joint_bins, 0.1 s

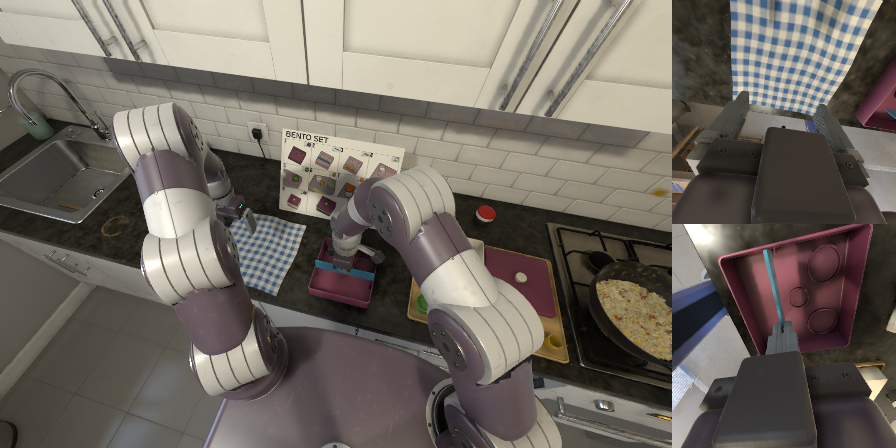R joints -41 40 20 93 0 26 -48, 372 85 105, 1 0 -100, 100 0 1, 2. L joints 35 32 17 97 0 34 -35, 394 426 167, 0 0 -100, 0 -100 0, 94. Torso joints 872. Base. Camera 13 21 828, 57 14 -81, 25 -97 0

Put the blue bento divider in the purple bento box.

128 128 128 128 128 128 128 0 128 128 128 128 128 128 128 255 128 128 128 128
